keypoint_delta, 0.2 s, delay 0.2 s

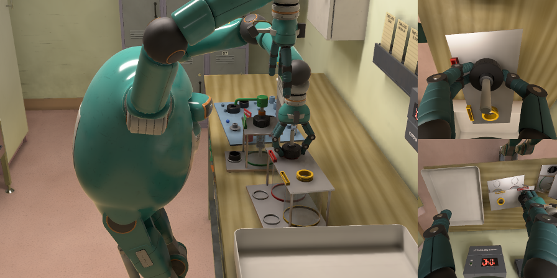R 168 419 1192, 0 100 0, -4 0 100, 126, tips 0 -75 146, 12 74 147, -12 74 147. L 239 708 1404, 0 100 -2, 100 0 3, 45, tips 0 31 145, 12 -31 146, -12 -32 146. Base. Camera 868, 0 43 90, 100 0 0

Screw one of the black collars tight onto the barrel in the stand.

R499500500 L498499500469500462532501540t500468487i500525492m500526493 B500500500
